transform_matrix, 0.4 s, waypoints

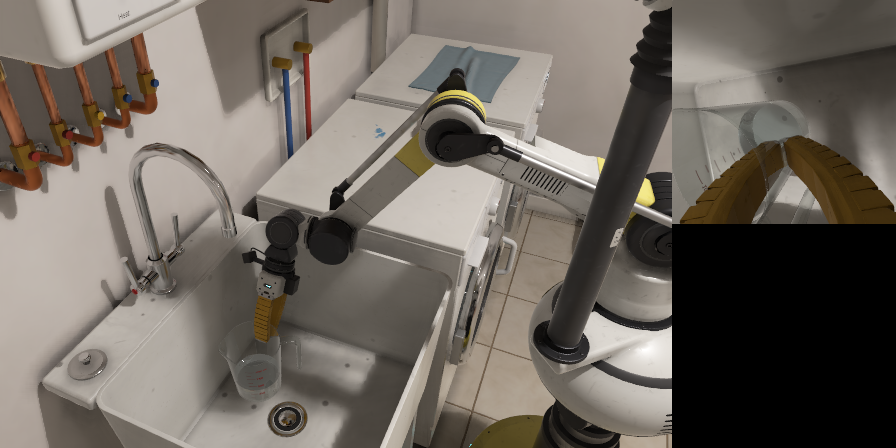R 360 619 169, -24 32 -92, 70 -60 -39, 3. Camera -470 759 1142, 73 -27 -62, -35 -94 0
matrix: 0.677 0.697 -0.236 0.360 0.731 -0.602 0.321 0.619 0.081 -0.390 -0.917 0.169; gripper: 0.003

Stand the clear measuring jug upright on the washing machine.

matrix: 0.678 0.694 -0.243 0.371 0.731 -0.600 0.326 0.599 0.081 -0.398 -0.914 0.229; gripper: 0.000
